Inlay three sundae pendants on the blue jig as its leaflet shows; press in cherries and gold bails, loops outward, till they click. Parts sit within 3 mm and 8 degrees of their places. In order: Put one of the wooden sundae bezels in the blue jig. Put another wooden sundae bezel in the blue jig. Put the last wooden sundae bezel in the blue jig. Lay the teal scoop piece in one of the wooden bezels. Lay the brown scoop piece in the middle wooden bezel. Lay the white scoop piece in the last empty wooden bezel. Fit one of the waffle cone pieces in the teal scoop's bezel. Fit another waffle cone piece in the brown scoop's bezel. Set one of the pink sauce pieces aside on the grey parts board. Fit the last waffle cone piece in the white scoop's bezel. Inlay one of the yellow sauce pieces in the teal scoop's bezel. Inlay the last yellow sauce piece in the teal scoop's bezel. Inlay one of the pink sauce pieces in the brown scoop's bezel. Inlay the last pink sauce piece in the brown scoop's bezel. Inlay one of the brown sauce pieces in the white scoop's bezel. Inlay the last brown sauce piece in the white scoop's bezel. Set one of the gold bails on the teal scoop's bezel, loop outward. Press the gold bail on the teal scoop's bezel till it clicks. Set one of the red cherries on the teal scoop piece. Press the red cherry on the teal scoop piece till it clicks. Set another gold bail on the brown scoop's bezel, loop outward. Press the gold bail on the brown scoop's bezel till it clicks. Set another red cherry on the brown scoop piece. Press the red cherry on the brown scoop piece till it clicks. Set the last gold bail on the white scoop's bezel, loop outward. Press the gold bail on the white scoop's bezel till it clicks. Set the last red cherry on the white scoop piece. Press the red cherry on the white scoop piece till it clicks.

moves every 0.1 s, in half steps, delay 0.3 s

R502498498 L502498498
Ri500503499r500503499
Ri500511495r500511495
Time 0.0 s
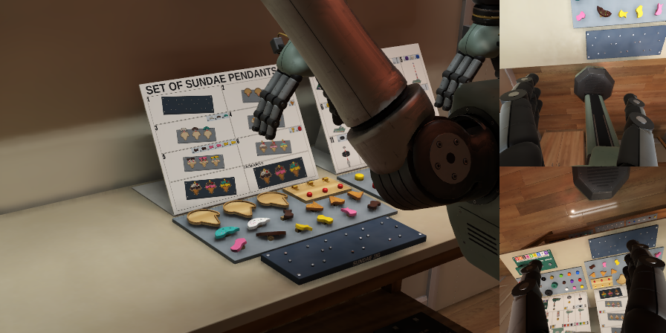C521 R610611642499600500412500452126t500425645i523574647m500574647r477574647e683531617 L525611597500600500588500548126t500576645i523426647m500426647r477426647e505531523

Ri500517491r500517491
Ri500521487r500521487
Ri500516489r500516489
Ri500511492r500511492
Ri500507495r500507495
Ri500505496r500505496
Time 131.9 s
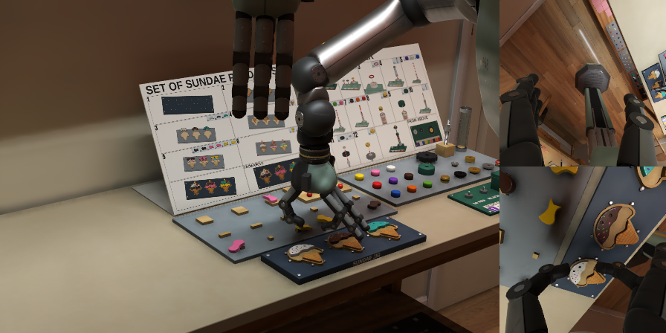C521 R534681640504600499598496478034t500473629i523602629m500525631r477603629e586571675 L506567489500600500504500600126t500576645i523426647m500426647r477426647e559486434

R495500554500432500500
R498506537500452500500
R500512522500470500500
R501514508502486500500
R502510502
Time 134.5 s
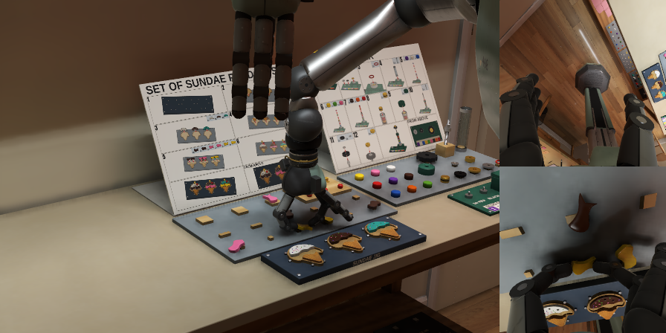C521 R532691657505600500587496549028t500476629i523602629m500521631r477602629e584572674 L506567489500600500504500600126t500576645i523426647m500426647r477426647e559486434

Rr500498502
hold
Rr500499501
R502492498
R502486498
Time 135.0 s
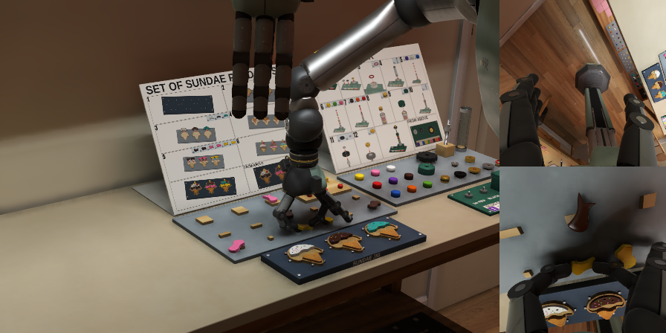C521 R532691657505600500587496549028t500476629i523599632m500521630r477599632e584572674 L506567489500600500504500600126t500576645i523426647m500426647r477426647e559486434

R502480500r500501499
R502476500
R502474500
R502476498
R502486498
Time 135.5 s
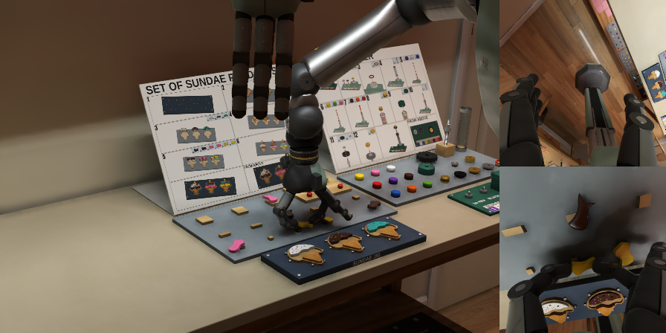C521 R532688657505600500587496549027t500476629i523599632m500521630r477598633e586570675 L506567489500600500504500600126t500576645i523426647m500426647r477426647e559486434

R502494498
hold
hold
R502492498
R504486497
R518482497502496500500
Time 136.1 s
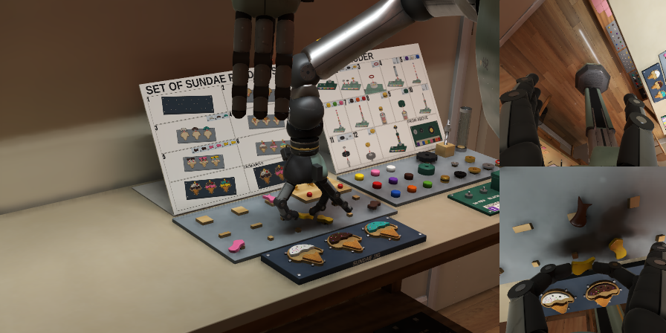C521 R532684657505600500587496549027t500476629i523599632m500521630r477597634e586569675 L506567489500600500504500600126t500576645i523426647m500426647r477426647e559486434

R540484495502492500500
R576490491504488497500
R605496488506484497500
R621498485508482497500
R623498485508480497500
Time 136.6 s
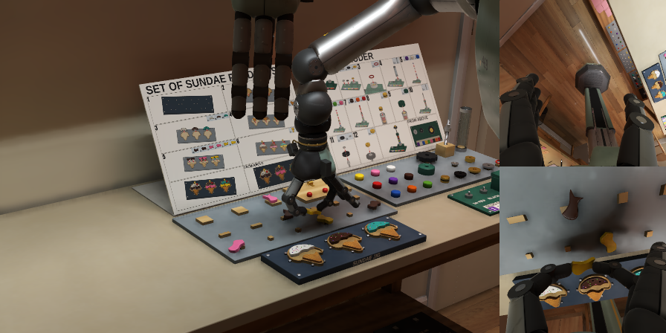C521 R538681657505600501585495552027t500476629i523599632m500521630r477597634e589566676 L505567489500600500504500600126t500576645i523426647m500426647r477426647e559486434

R601504487506484497500
R575512489504488499500
R539518493
R514520498500498500500
R504520499
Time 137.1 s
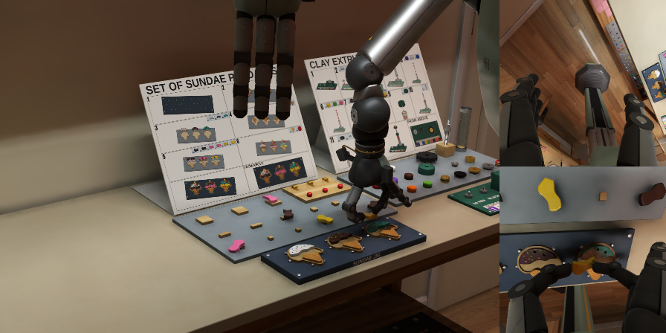C521 R569683654507599509575489566027t500476629i523599632m500521630r477597634e603555679 L506567489500600500504500600126t500576645i523426647m500426647r477426647e559486435

R502514500
R500506498
hold
hold
hold
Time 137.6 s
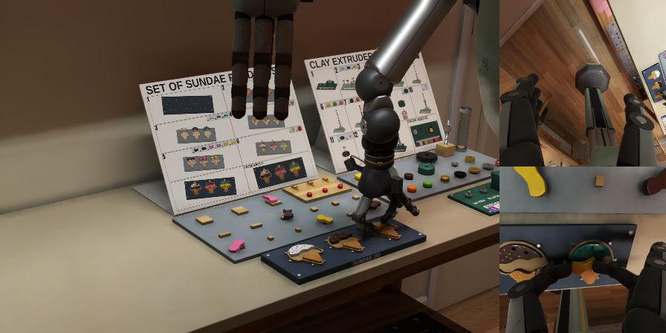C521 R570687654507599509574489566027t500476629i523599632m500521630r477597634e603557678 L505567489500600500504500600126t500576645i523426647m500426647r477426647e559486435

R506502497497500517500
R507504495493500530500
R510500496494500523500
hold
R502502498
